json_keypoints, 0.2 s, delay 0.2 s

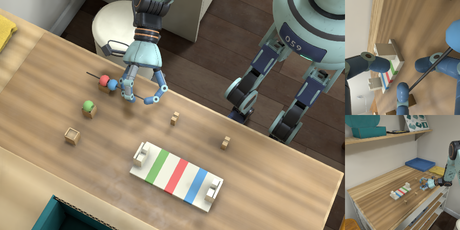R 526 -205 71, 76 46 -46, -53 4 -85, 37, tips 0 -27 132, 23 13 133, -22 13 132. Camera 898 143 1178, -34 -21 -92, -64 77 5
{"arm": {"points": [433.8, -259.6, 125.3, 540.6, -206.0, 94.7, 510.5, -203.9, 46.3], "thumb": [0.0, -26.7, 132.3], "index": [23.2, 13.4, 132.6], "middle": [-22.3, 13.5, 132.3]}}

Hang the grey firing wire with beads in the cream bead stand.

{"arm": {"points": [434.1, -259.5, 130.2, 540.8, -206.0, 99.3, 510.9, -204.0, 51.3], "thumb": [0.0, -26.6, 132.3], "index": [23.2, 13.2, 132.4], "middle": [-22.5, 13.6, 132.5]}}
